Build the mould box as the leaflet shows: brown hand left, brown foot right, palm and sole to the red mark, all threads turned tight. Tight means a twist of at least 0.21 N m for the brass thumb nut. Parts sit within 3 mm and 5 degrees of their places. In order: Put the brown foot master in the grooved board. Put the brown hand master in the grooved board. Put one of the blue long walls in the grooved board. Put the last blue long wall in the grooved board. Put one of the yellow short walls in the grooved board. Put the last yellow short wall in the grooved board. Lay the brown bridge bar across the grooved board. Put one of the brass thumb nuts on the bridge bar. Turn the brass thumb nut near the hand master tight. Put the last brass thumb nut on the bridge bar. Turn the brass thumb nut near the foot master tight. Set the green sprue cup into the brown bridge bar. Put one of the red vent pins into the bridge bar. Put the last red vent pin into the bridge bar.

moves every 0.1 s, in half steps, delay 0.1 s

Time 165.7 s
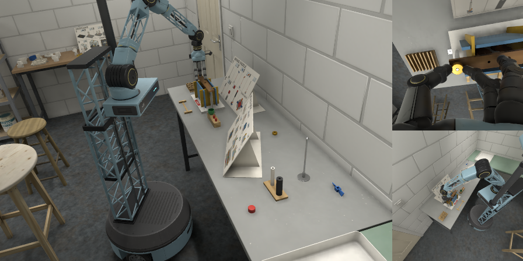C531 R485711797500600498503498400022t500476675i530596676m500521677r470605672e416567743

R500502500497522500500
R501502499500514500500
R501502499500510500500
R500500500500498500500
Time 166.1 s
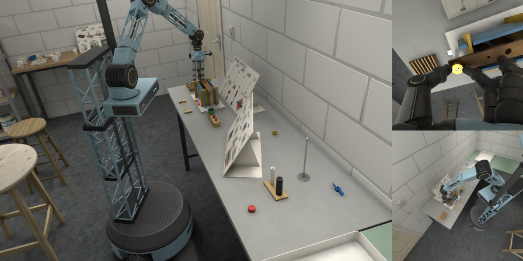C531 R485711797500600497490497401022t500475675i530596676m500521677r470605672e415568744

hold
hold
hold
hold
R500500500500516500500
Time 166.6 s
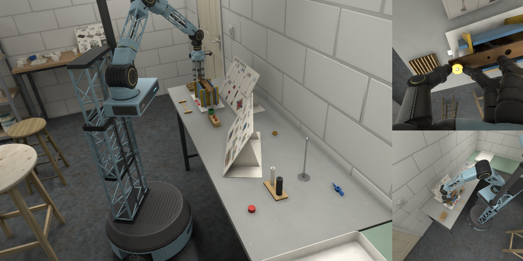C531 R485711797500600497492497400022t500476675i530596676m500521677r470605672e415568744

R500500500500532500500
R500502500500536500500
R499504499499534501500
R496506501499532501500t500511496m500478491r500504497
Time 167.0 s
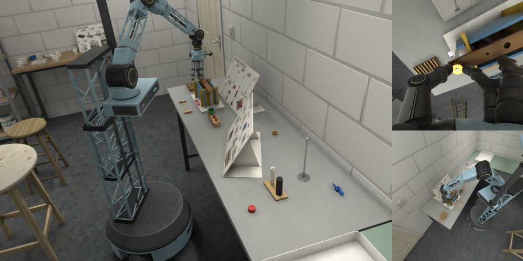C531 R485710797500600498474498403019t500478674i530596676m500520677r470605672e413568745

R496510504500532500500t500505499i500503499m500486495r500505496
R496512504500528500500i500504498m500485494r500506496
R497512503500522500500
R499512504499512501500t500505498i500502499m500483493
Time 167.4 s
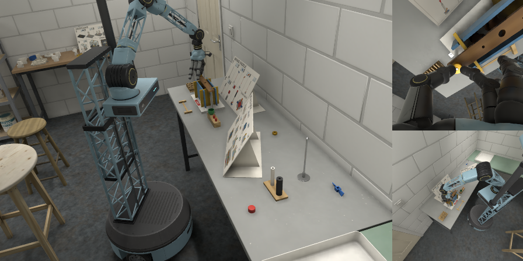C531 R485709796499600498453498412008t500484672i530598675m500516675r470605672e411569747

Rt500506498m500482493
Rt500507498m500480492
Rt500507497i500498501m500479491r500502499
Rr500502498
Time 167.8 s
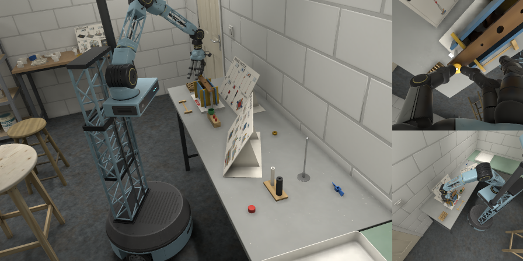C531 R485709797498600497449497414008t500484672i530600674m500516676r470608670e410570747

R497512503t500502500i500505497m500487495r500505496
R497510503t500491502i500516490m500503500r500511491
Rt500483504i500520487m500514503r500512490
Rt500481504i500516489m500517503r500512491
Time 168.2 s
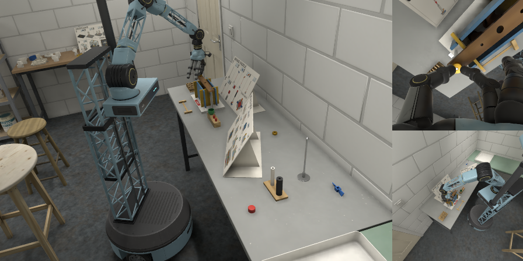C531 R485709797499600497449497414009t500484672i530608669m500516675r470615664e410570747

Rt500478505i500511492m500516503
Rt500483503i500507494m500506501
Rt500495501i500505496m500501500
Rt500502500
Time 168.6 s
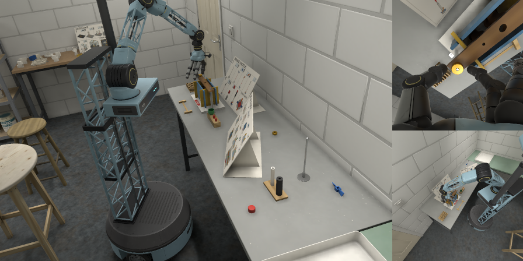C531 R485711797498600497449497414047t500462676i530623658m500533679r470625657e410570748

R500496500t500503499m500500499
R500478500
R501458499
R507456493
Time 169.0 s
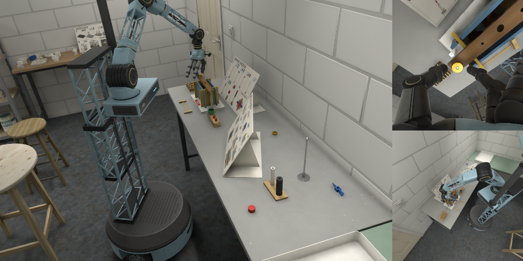C531 R485707797498600497449497414044t500465676i530625657m500532678r470625657e410569747

R516468485500498500500
R536470468500492500500
R554468447500488500500
R573470429501484501500
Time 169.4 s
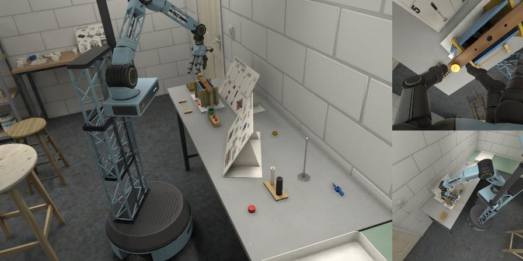C531 R490700792499600497452497412044t500465676i530625657m500532678r470625657e411565743

R584476415501482501500
R587484409500482500500
R586486407501480499500
R584490406501480499500
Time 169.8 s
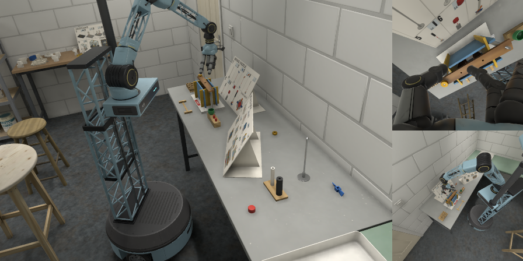C531 R508695774499600498465497406044t500465676i530625657m500532678r470625657e422561734

R583494402500482500500
R582496400500482500500
R579498400500480500500
R577502399501480499500
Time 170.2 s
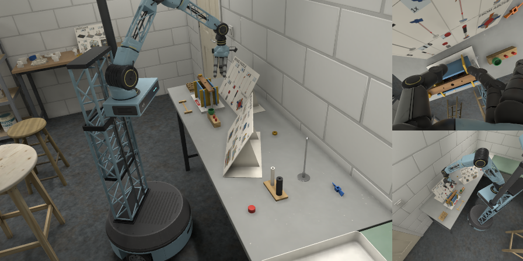C531 R526694752499600498479498402044t500465676i530625657m500532678r470625657e435560725

R576504397501480499500e553508462
R573506397500480500500e553510462
R570508397500480500500
R569510393501482499500
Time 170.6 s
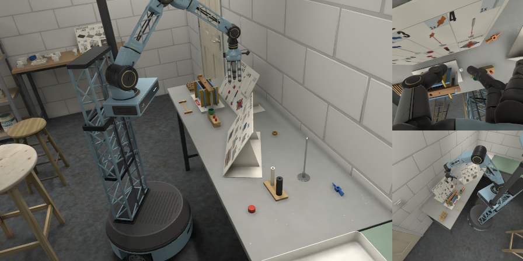C531 R543695730499600499495498400044t500465676i530625657m500532678r470625657e447561716

R568512389500482497500
R563514390500480497500
R562518392501480499500
R560520390501482499500
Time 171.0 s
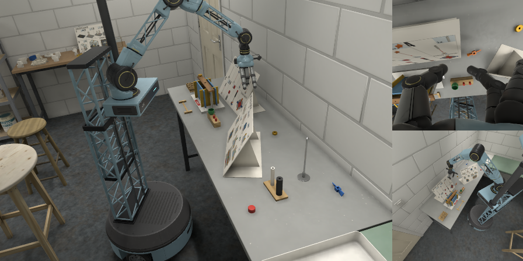C531 R557698707499600499510499401044t500465676i530625657m500532678r470625657e460564704

R558522387500482500500
R553526389500482500500
R553530389500482497500
R551536389500480497500
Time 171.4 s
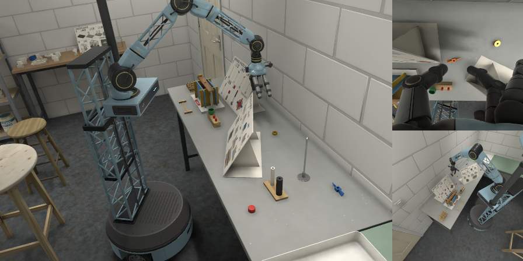C531 R570704682499600499525499403044t500465676i530625657m500532678r470625657e472570691

R548540389501482499500
R545548392501482499500
R541554393500482497500
R536564400500484497500
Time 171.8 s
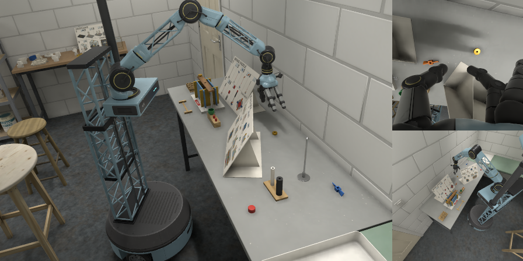C531 R580713658499600500539500408044t500465676i530625657m500532678r470625657e484580676

R533576408500486497500
R525588428500490497500
R516588453500494497500
R507570476
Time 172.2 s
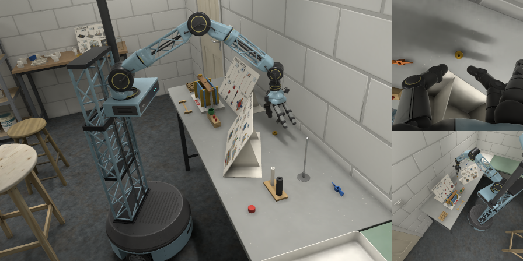C531 R587730640499600500548500412044t500465676i530625657m500532678r470625657e494593663

R503548492
R500524500
R499508501500498500500
hold
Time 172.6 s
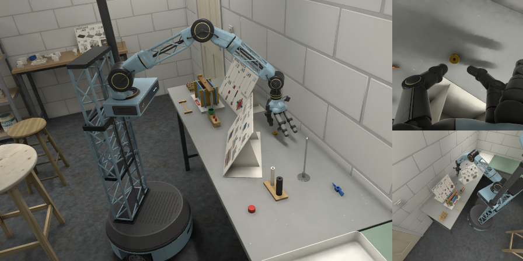C531 R588739638500600500548500412044t500465676i530625657m500532678r470625657e497601660

hold
hold
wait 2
R500516508
R500532514
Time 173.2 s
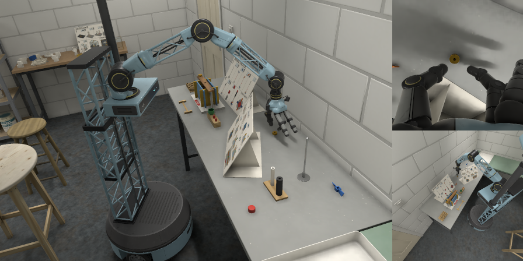C531 R588739638500600500549500413044t500465676i530625657m500532678r470625657e497601660

R500542514
R500542508t500501500m500499500
R499536504t500501500m500500501
R499526501t500505499i500497502m500492499r500498502
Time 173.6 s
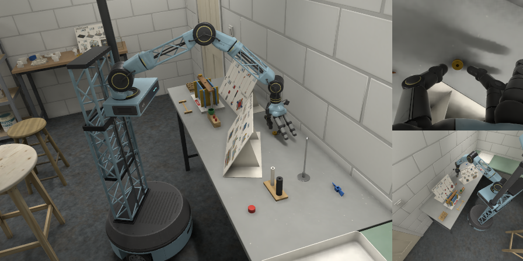C531 R588748641500600500549500413044t500465676i530625657m500532678r470625657e500607662

R499514499t500501500i500499500m500499500r500500501
R499504499i500501500m500499500
Rt500506499i500499502m500491498r500498501
Rt500500501i500501499m500500501r500500499
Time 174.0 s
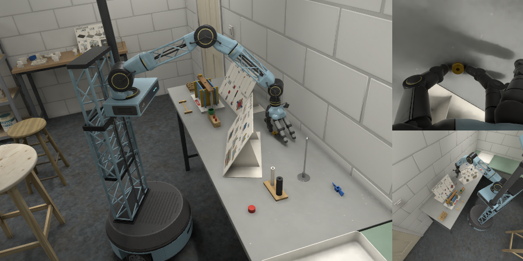C531 R587751641500600500549500413039t500467675i530623657m500529678r470624657e500609661

R500500500t500501500m500499500r500502498
R500502500t500504499i500498502m500495499r500503498
R500504500t500510498i500495505m500486496r500499501
Rt500512497i500492506m500484495r500494505
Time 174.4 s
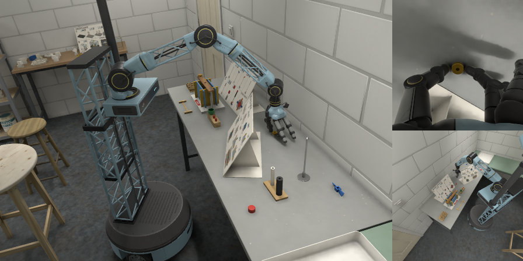C531 R587751641500600500549500413033t500469675i530624657m500526677r470621661e500609661

Ri500492506m500487496r500491507
Rt500510498i500492506m500487496r500491507
Ri500492505r500493505
Ri500492505m500487496r500495503
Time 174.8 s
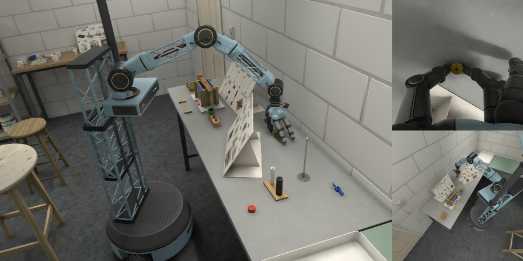C531 R587752641500600500549500413024t500473675i530615665m500520676r470613667e500609661

Rt500511497i500492505m500486495
R500498497i500492505r500497502
R501470499i500492505r500494503
R500436500i500492504m500485495e483458514
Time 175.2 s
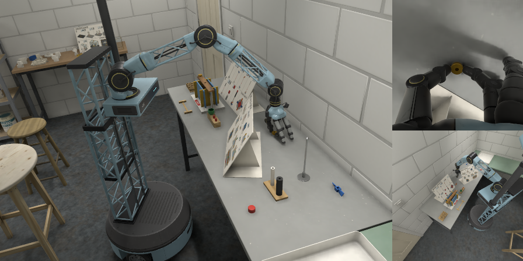C531 R587751641500600500549500413024t500474675i530605671m500521677r470608670e500609661

R499398501
R499378501i500496502r500495502
R501368499i500497501r500495503
R501368499500500500500r500494503
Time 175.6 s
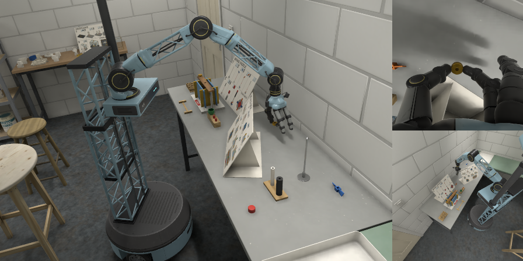C531 R587732641501600500549500413024t500474675i530597675m500521677r470601673e495596663

R501370501
R499380501
R500404500
R499432501500498503500
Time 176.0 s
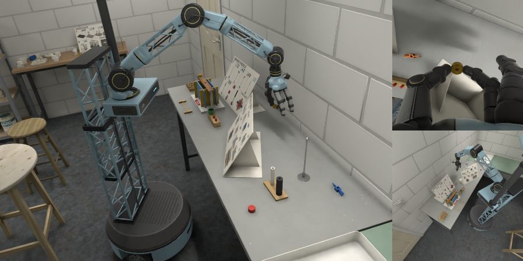C531 R587704641501600500549499413024t500474675i530594676m500521677r470595676e487581664

R493452507500488503500
R484462515500476500500
R470462532500456500500
R457464548500436500500
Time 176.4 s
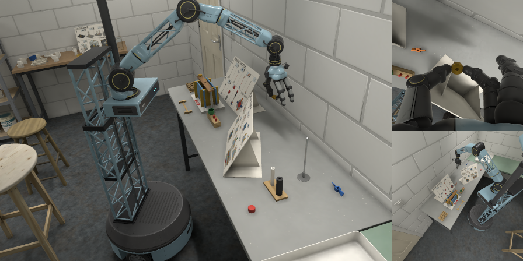C531 R586692643501600500556499417024t500474675i530595676m500521677r470595676e482575664

R447470557500420500500
R441476563499414501500
R440482564499412501500
R441486566501410501500
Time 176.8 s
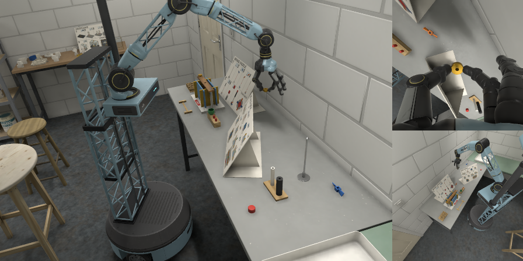C531 R575686655501600500592499461024t500474675i530595676m500521677r470595676e472563664

R440490564501410501500
R441492563501412501500
R440496564499412501500
R440498564500412500500
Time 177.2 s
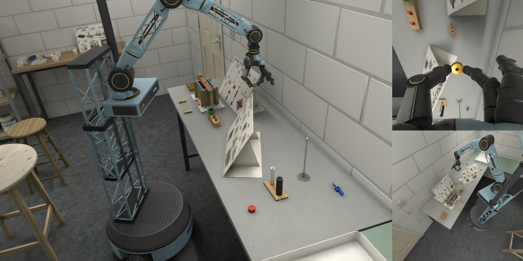C531 R562684669501600501596499528024t500474675i530595676m500521677r470595676e463554662

R440498564501412501500
R441498563501412501500e473480501
R443502565500412500500e476482501
R441504566500412500500
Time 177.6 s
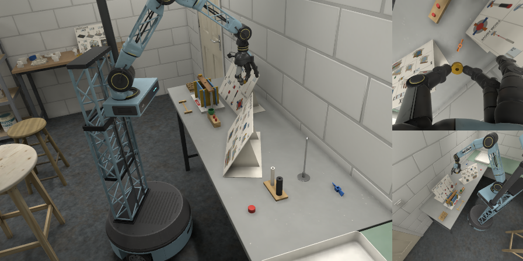C531 R549684683500600501557499582024t500474675i530595676m500521677r470595676e456549661

R441504563500412500500
R440504562500412500500
R439508566501410501500
R440510564500410503500
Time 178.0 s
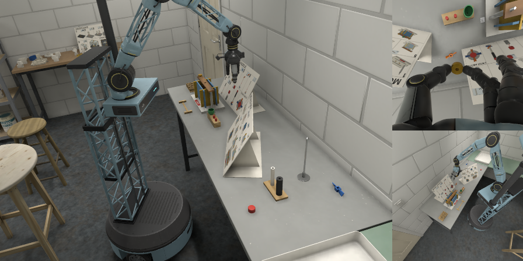C531 R536685697501600500492500600024t500474675i530595676m500521677r470595676e451545660

R441510563500412500500
R441512566500412500500
R440514564501412501500
R441518563501412501500
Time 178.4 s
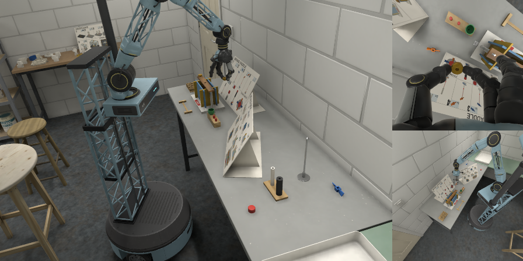C531 R523687711500600499430500572024t500474675i530595676m500521677r470595676e450545660

R441522563501412501500
R440526564501414501500
R443530562503418500500
R449534553503426500500e521516516
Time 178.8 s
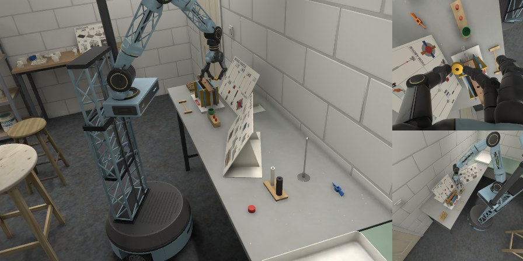C531 R510692726499600499401499512024t500474675i530595676m500521677r470595676e454547660

R463536539501446499500e522518520
R476536527500466500500
R487534513501482501500
R497528503
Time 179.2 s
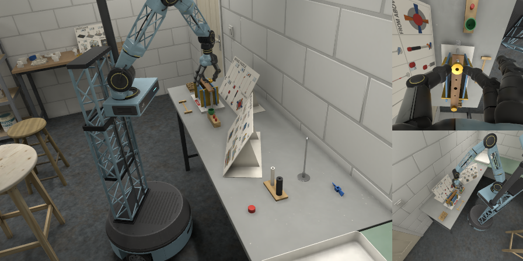C531 R501700735500600499405499469024t500474675i530595676m500521677r470595676e459551664

R500516500
R500506500500500500500
hold
hold
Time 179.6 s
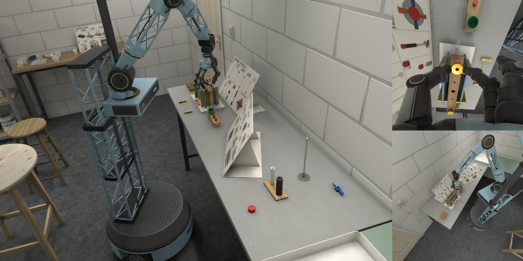C531 R501704735499600500406499467024t500474675i530595676m500521677r470595676e461553665

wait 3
R499500499500500497500
R499506499
R497510500
R500512500499500499500
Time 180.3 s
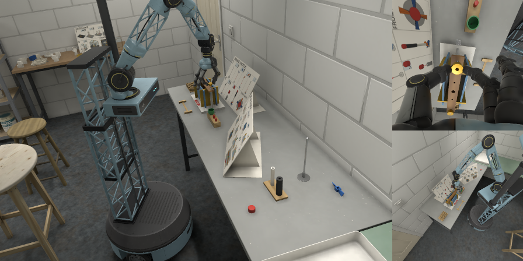C531 R501705735500600500406500467024t500474675i530595676m500521677r470595676e461553665

R501510499
R499510499
R499510499
R500512500
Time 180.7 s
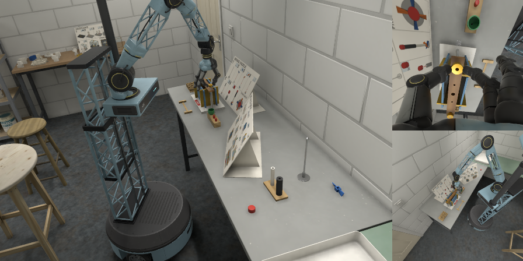C531 R501707735501600499406501467024t500474675i530595676m500521677r470595676e462554667

R500510500
R500508500
R500506500
R500506500
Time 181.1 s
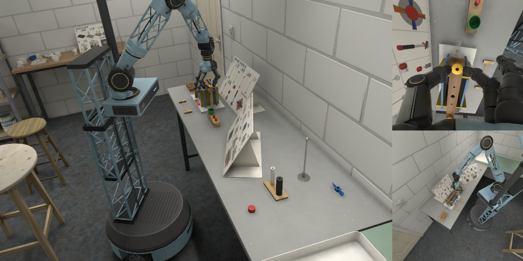C531 R501710735501600499406501466024t500474675i530595676m500521677r470595676e463555668

R499504499
R500502497
R501502499
R500502500
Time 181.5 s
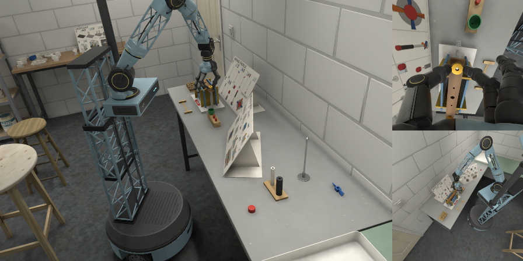C531 R501711735501600499406501466024t500474675i530595676m500521677r470595676e464555668

R500502500
R500498497
hold
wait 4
R501500499500522500500
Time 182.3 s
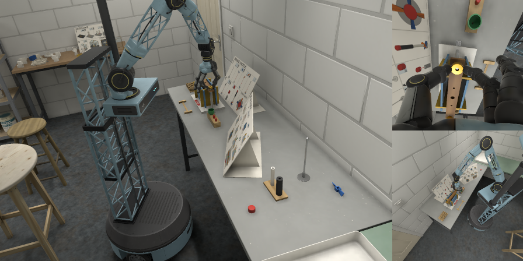C531 R501711735501600499406501466024t500474675i530595676m500521677r470595676e464555668

R501500499500562500500
R500500497500590500500
R500500497500600500500
R500500497500602500500
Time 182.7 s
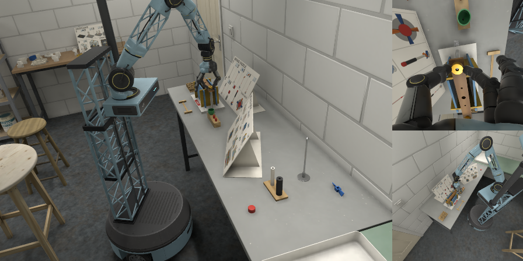C531 R501711735501600499400501506024t500474675i530595676m500521677r470595676e461554672

R500500497500604500500
R500500497499606501500
R499500496499606501500
R497500497497606500500
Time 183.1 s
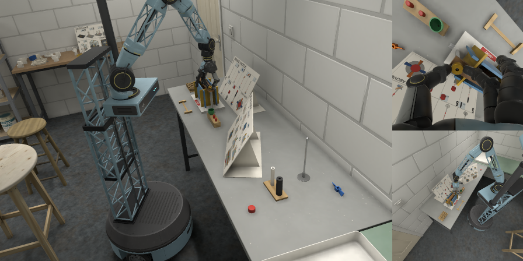C531 R501711736500600499433500574024t500474675i530595676m500521677r470595676e455551681

R497500497497606500500
R497500497500604500500
R497500497500604500500e471496542
R497502497500606500500
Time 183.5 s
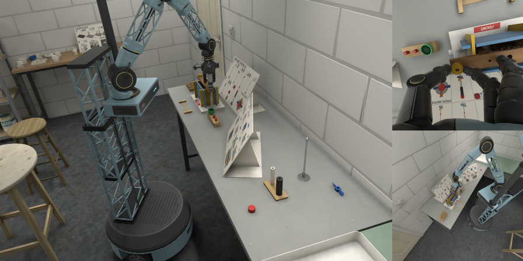C531 R501711735499600499506501600024t500475675i530595676m500522677r470595676e450550689

R497502500499606501500
R497500500499606501500t500508498m500483494r500499500
R497502500500606500500
R497502500500604500500
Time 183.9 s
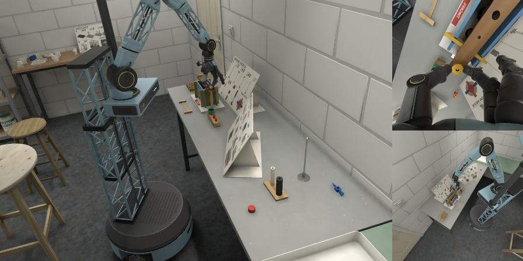C531 R501711735499600500576501565024t500475675i530595676m500522677r470595676e444549697

R497502500499604501500
R497502500499606501500
R496502501500606500500
R497502500500606500500e468508548
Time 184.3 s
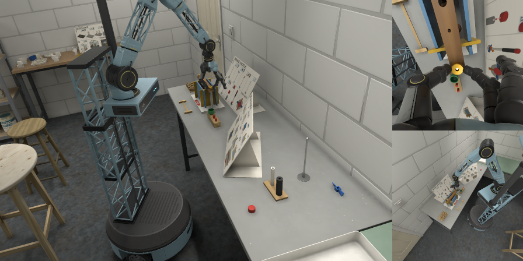C531 R501711735499600501600501491024t500474675i530595676m500521677r470594676e439549705

R499502501500604500500
R497502503500604500500
R499502501500602500500
R500504503499596501500t500506498m500489496
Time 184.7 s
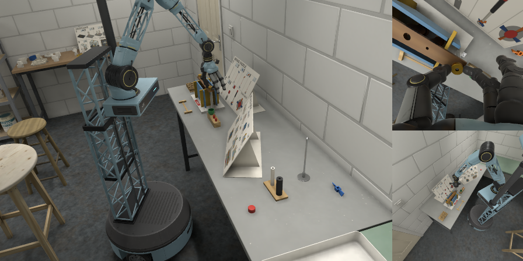C531 R501711735500600502563501422024t500474676i530595676m500521677r470594676e432551714

R500504503499580501500t500502499m500497499
R500502503499558499500t500499500m500501500
R500502500499530499500
Rt500499500m500501500
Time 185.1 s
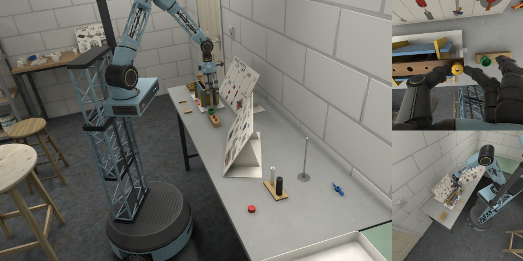C531 R501711735501600501508501400026t500474676i530595676m500523677r470594676e427553722

Rt500499500
R500500500t500496500m500503500
Rt500495500m500504500
Rt500496500m500503500
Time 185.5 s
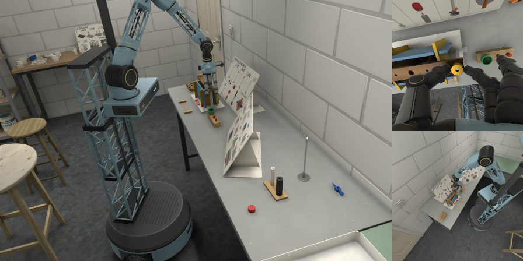C531 R501711735501600501505501400029t500472676i530595676m500524677r470594676e427554723

R500500500t500499500i500514493m500503500r500514493
R500502500i500520489r500517491
Ri500520488m500502501r500517490
Ri500516489r500516489
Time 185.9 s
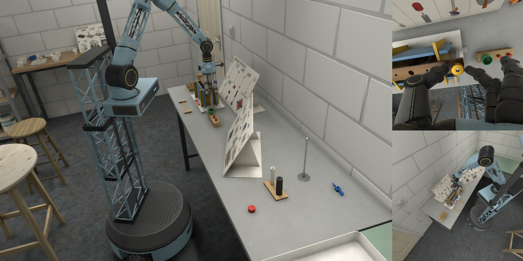C531 R501712735501600501505501400036t500469676i530606671m500528677r470605671e427554723

Ri500511491r500514490
R500498500500498500500t500499500i500507494r500510492
R500498500500468500500i500503497
R500498500500428500500i500503497r500503498
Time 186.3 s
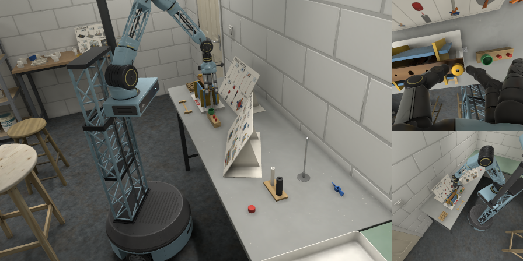C531 R501712735501600501505500400037t500469676i530620661m500529678r470622659e427554723

R500496497500404500500
R499494499501398501500
R499496501501398501500i500503497e526488458
R500498500501400499500i500503497
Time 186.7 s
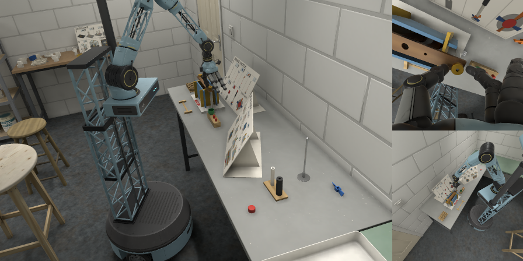C531 R501711735500600501565501424038t500468676i530619662m500529678r470624658e432551714

R499500499500400500500i500503497
R499498499500400500500i500503497
R501498499501400501500
R500500500501400501500
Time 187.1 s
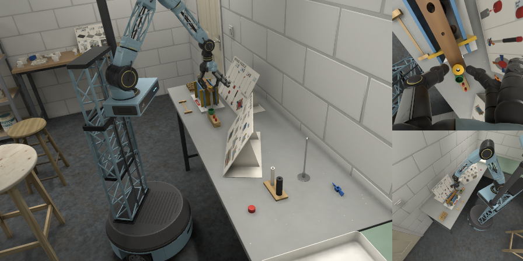C531 R501711735500600500600500491038t500468676i530617664m500529678r470624658e438549706

R500500500500398500500
R500500500500398500500i500506495
R500498500500400500500e523500469
R500500497500400500500
